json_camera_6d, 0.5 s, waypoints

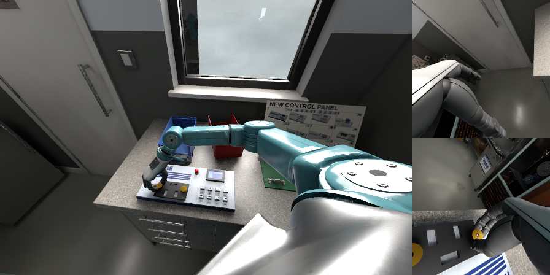R -189 191 561, 1 75 66, -84 36 -40, 14, tips 14 32 124, 24 63 125, 6 60 124. L -485 142 164, 0 75 66, 60 53 -60, 96, tips 15 12 123, 21 -106 124, 4 -106 125. Base. Head -37 41. Camera 567, 0 -75 -66
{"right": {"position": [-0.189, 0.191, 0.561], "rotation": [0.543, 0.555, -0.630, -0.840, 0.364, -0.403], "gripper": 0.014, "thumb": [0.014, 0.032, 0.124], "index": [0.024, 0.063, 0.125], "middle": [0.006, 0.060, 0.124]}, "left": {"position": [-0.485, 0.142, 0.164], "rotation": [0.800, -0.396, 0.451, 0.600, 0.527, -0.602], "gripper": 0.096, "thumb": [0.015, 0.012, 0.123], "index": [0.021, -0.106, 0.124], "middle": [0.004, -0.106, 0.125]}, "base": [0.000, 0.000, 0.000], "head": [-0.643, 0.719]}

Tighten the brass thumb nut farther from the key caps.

{"right": {"position": [-0.190, 0.191, 0.560], "rotation": [0.239, 0.638, -0.732, -0.971, 0.158, -0.180], "gripper": 0.000, "thumb": [0.021, 0.066, 0.108], "index": [0.021, 0.047, 0.118], "middle": [0.005, 0.047, 0.118]}, "left": {"position": [-0.486, 0.142, 0.164], "rotation": [0.800, -0.396, 0.451, 0.600, 0.526, -0.602], "gripper": 0.096, "thumb": [0.015, 0.012, 0.123], "index": [0.021, -0.106, 0.124], "middle": [0.004, -0.106, 0.125]}, "base": [0.000, 0.000, 0.000], "head": [-0.643, 0.719]}
